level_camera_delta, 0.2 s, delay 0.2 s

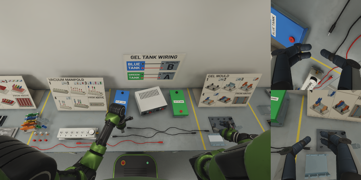R 578 848 259, 11 69 72, 97 -23 7, 26, tips 0 -22 145, 12 21 147, -12 21 147. L -107 883 281, -10 95 30, 27 31 -91, 21, tips 0 20 130, 12 -19 131, -12 -19 131. Base. Head 0 57. Camera 1828, 0 84 54, 100 0 0

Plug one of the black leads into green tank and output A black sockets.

R538512469501510499499t500500500i500500500m500500500 L555543486493534499501t500500500i500500500m500500500 B500500500 E500500
